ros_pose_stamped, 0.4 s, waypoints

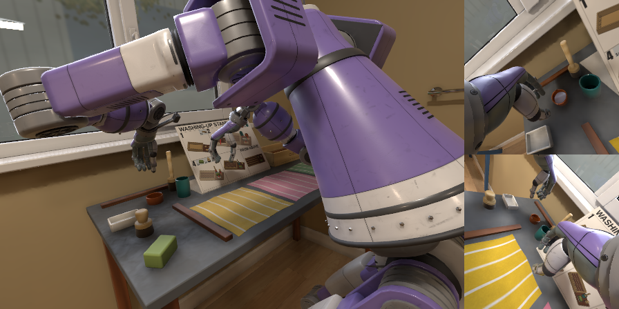R 407 -31 148, 0 0 -100, 83 56 0, 36, tips 15 22 124, 21 72 125, 4 72 126, -12 73 122. L 540 184 150, 0 1 -100, -100 -1 0, 34, tips 15 -23 124, 21 -71 125, 4 -71 125, -12 -72 122. Base. Camera -205 453 329, 74 -64 -21, -66 -74 -8
right_pose: {position: {x: 0.4065, y: -0.0313, z: 0.1483}, orientation: {x: -0.468, y: -0.884, z: 0.003, w: 0.000}}
right_gripper: {position: 0.0356}
right_thumb: {thumb_x: 0.0151, thumb_y: 0.0216, thumb_z: 0.1241}
right_index: {index_x: 0.0213, index_y: 0.0721, index_z: 0.1250}
right_middle: {middle_x: 0.0040, middle_y: 0.0723, middle_z: 0.1257}
right_ring: {ring_x: -0.0123, ring_y: 0.0731, ring_z: 0.1218}
left_pose: {position: {x: 0.5401, y: 0.1835, z: 0.1500}, orientation: {x: -0.710, y: 0.704, z: 0.003, w: 0.002}}
left_gripper: {position: 0.0337}
left_thumb: {thumb_x: 0.0149, thumb_y: -0.0227, thumb_z: 0.1242}
left_index: {index_x: 0.0210, index_y: -0.0715, index_z: 0.1254}
left_middle: {middle_x: 0.0040, middle_y: -0.0713, middle_z: 0.1252}
left_ring: {ring_x: -0.0123, ring_y: -0.0719, ring_z: 0.1217}
base: {forward: 0.0000, left: 0.0000, turn_left: 0.000}

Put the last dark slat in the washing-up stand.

right_pose: {position: {x: 0.3785, y: 0.0353, z: 0.1295}, orientation: {x: -0.240, y: -0.971, z: 0.001, w: 0.002}}
right_gripper: {position: 0.0358}
right_thumb: {thumb_x: 0.0153, thumb_y: 0.0213, thumb_z: 0.1242}
right_index: {index_x: 0.0213, index_y: 0.0723, index_z: 0.1250}
right_middle: {middle_x: 0.0040, middle_y: 0.0726, middle_z: 0.1259}
right_ring: {ring_x: -0.0123, ring_y: 0.0730, ring_z: 0.1218}
left_pose: {position: {x: 0.6163, y: 0.1797, z: 0.1160}, orientation: {x: -0.707, y: 0.708, z: 0.002, w: 0.002}}
left_gripper: {position: 0.0338}
left_thumb: {thumb_x: 0.0150, thumb_y: -0.0224, thumb_z: 0.1243}
left_index: {index_x: 0.0210, index_y: -0.0716, index_z: 0.1253}
left_middle: {middle_x: 0.0040, middle_y: -0.0720, middle_z: 0.1252}
left_ring: {ring_x: -0.0124, ring_y: -0.0723, ring_z: 0.1217}
base: {forward: 0.0000, left: -0.0002, turn_left: 0.000}
